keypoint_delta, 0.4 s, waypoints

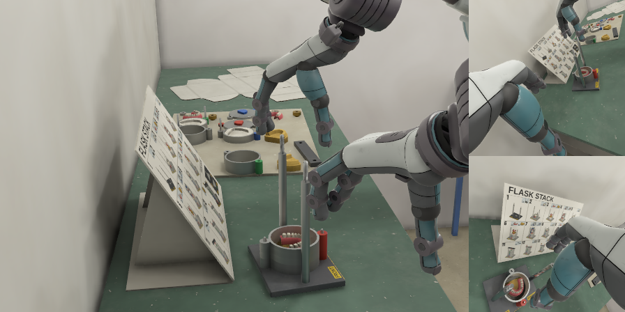R 86 349 1018, 0 100 1, -79 0 62, 101, tips 21 -3 153, 30 118 155, 6 119 155. L 155 358 669, -4 97 23, 69 19 -70, 119, tips 22 14 152, 30 -130 154, 6 -130 154. Base. Camera 620, -1 36 93, 100 4 0

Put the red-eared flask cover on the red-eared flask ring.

R500499500493501505506501495t500496500i496505500m501467487 L500500500 B500500500
